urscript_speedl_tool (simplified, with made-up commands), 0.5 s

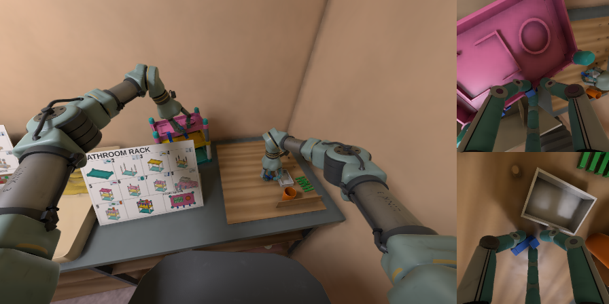R 212 644 499, 12 99 -3, 0 -3 -100, 28, tips 0 -22 147, 19 11 146, -19 11 146. L -200 412 587, 28 95 15, 83 -32 46, 17, tips 0 23 149, 12 -5 146, -12 -6 147. Base. Head 2 43. Camera 671, 0 69 73, 100 0 0

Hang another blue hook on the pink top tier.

right: speedl(in_tool([0.000, 0.000, 0.000, 0.00, 0.00, 0.00]), a=5)
right: rq_move(204)
right: set_thumb([0.000, 0.000, 0.000])
right: set_index([0.000, 0.000, 0.000])
right: set_middle([0.000, 0.000, 0.000])
left: speedl(in_tool([0.000, -0.004, 0.001, 0.00, 0.00, 0.00]), a=5)
left: rq_move(248)
left: set_thumb([0.000, 0.016, 0.001])
left: set_index([0.000, 0.000, 0.000])
left: set_middle([0.000, 0.000, 0.000])
set_base([0.000, 0.000, 0.000])
set_head([0.00, 0.00])
